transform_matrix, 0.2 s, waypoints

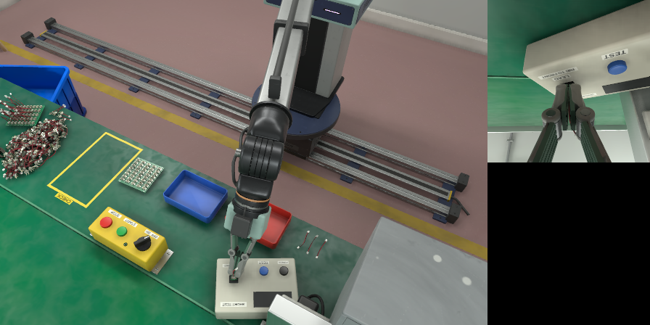R 1106 307 72, 55 9 -83, -14 99 1, 1. Camera 1376 473 786, -55 -31 -78, -49 87 0
matrix: -0.824 -0.140 0.549 1.106 -0.111 0.990 0.086 0.307 -0.556 0.009 -0.831 0.072; gripper: 0.001

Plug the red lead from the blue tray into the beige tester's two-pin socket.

matrix: -0.828 -0.140 0.543 1.105 -0.113 0.990 0.082 0.307 -0.549 0.006 -0.835 0.072; gripper: 0.016
